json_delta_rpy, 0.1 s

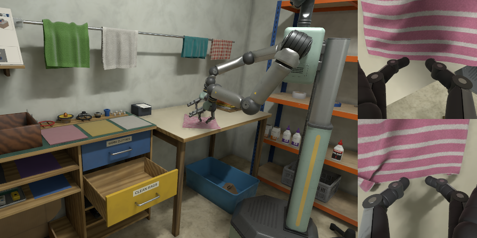R 662 -225 821, 21 15 -97, 89 38 25, 25, tips 0 -22 145, 23 102 130, 0 21 146, -23 103 129. L 552 5 817, 29 -8 -95, -89 -39 -24, 26, tips 0 22 145, 23 -101 131, 0 -21 147, -23 -102 129. Base. Camera 84 1497 1286, 39 -88 -29, -91 -42 6

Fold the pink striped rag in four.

{"right": {"position": {"x": 0.1, "y": -0.1, "z": -5.1}}, "left": {"position": {"x": 0.2, "y": 0.0, "z": -5.0}}}
